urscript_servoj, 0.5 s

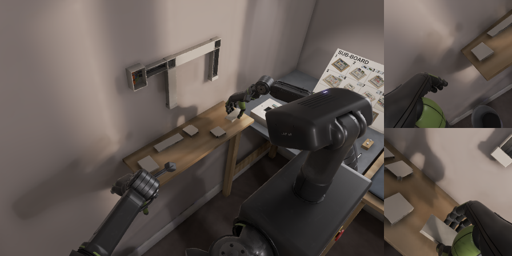R joints 58 68 -57 87 76 -55 8, 547 -404 928, -1 5 -100, 99 16 0, 36, tips 16 22 124, 21 73 125, 4 73 125, -12 72 122, -28 70 110. L joints 91 67 -88 134 -122 78 -110, 420 227 998, 0 0 -100, -100 0 0, 96, tips 15 12 123, 21 -106 124, 4 -106 125, -13 -107 122, -28 -104 102. Torso joints 423. Base. Camera -69 434 1769, 54 -50 -68, -67 -74 1
servoj([1.0062, 1.1871, -0.9997, 1.5267, 1.3352, -0.9559, 0.1454]) # right
rq_move(160) # right
set_thumb([0.016, 0.022, 0.124]) # right
set_index([0.021, 0.073, 0.125]) # right
set_middle([0.004, 0.073, 0.125]) # right
set_ring([-0.012, 0.072, 0.122]) # right
set_little([-0.028, 0.070, 0.110]) # right
servoj([1.5871, 1.1727, -1.5377, 2.3427, -2.1354, 1.3595, -1.9144]) # left
rq_move(0) # left
set_thumb([0.015, 0.012, 0.123]) # left
set_index([0.021, -0.106, 0.124]) # left
set_middle([0.004, -0.106, 0.125]) # left
set_ring([-0.013, -0.107, 0.122]) # left
set_little([-0.028, -0.104, 0.102]) # left
set_torso([0.423])
set_base([0.000, 0.000, 0.0000])

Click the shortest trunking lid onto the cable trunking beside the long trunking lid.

servoj([1.0045, 1.2431, -0.9642, 1.6521, 1.2825, -0.9046, 0.2469]) # right
rq_move(201) # right
set_thumb([0.017, 0.055, 0.112]) # right
set_index([0.020, 0.054, 0.121]) # right
set_middle([0.004, 0.064, 0.122]) # right
set_ring([-0.013, 0.067, 0.121]) # right
servoj([1.5871, 1.1735, -1.5376, 2.3439, -2.1355, 1.3597, -1.9139]) # left
set_base([0.000, 0.000, 0.0001])
